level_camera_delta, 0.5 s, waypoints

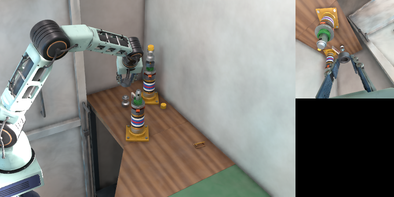R -64 838 1335, -11 82 56, -98 0 -20, 43. Base. Camera 1092, 2 57 82, 100 -4 0

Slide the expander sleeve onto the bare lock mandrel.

R552445436500500499488 B500500500
